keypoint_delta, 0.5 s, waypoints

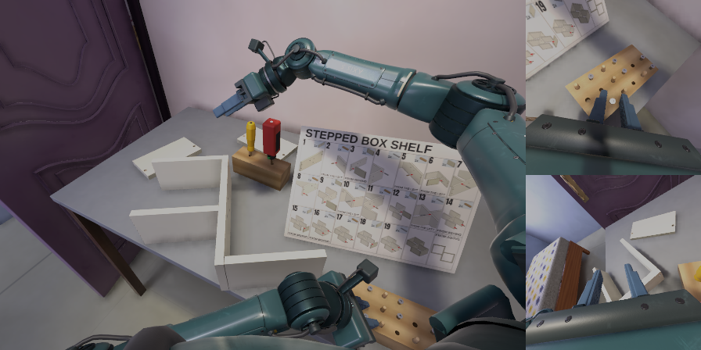R -91 275 530, -82 56 4, 31 39 86, 40. L 200 516 171, 69 71 15, 21 0 -98, 23. Base. Head -22 42. Camera 581, 0 67 74, 100 0 0

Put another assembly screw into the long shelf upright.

R500501501 L499503499497499525507499480 B500501499
